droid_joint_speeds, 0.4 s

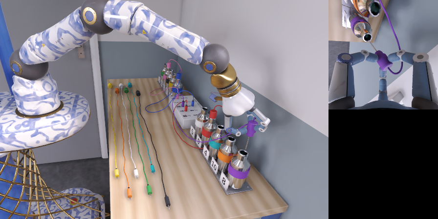R joints 32 53 -1 57 23 37 -38, 719 -359 234, 59 -12 -80, 79 -11 60, 26, tips 0 -22 131, 19 9 131, -18 10 131. Torso joints 556. Base. Camera 317 -791 559, 25 85 -47, 97 -25 6

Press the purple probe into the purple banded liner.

[0.06, 0.04, 0.10, 0.10, 0.06, -0.14, -0.10, 0.92, 0.000, 0.000, 0.000, 0.000, 0.000, 0.000, 0.003, 0.003, 0.000, 0.000, 0.000, 0.000, 0.000]
